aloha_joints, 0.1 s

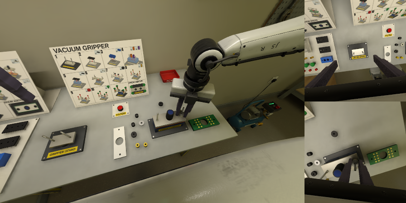R joints 123 50 -123 129 -78 72 99, 347 -202 907, 0 0 -100, -47 -88 0, 23. L joints 126 63 -99 103 112 -109 43, 401 331 1083, 0 0 -100, 0 -100 0, 128. Torso joints 324. Base. Head -14 51. Camera 144 -19 1287, 61 -15 -78, -24 -97 0
[2.200, 1.097, -1.728, 1.800, 1.949, -1.895, 0.743, 1.00, 2.144, 0.868, -2.151, 2.251, -1.363, 1.256, 1.735, 0.18, 0.324, 0.000, 0.000, 0.000, -0.247, 0.890]

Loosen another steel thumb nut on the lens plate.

[2.203, 1.094, -1.726, 1.798, 1.952, -1.899, 0.745, 1.00, 2.135, 0.882, -2.134, 2.256, -1.365, 1.270, 1.255, 0.00, 0.322, 0.000, 0.000, 0.000, -0.247, 0.887]
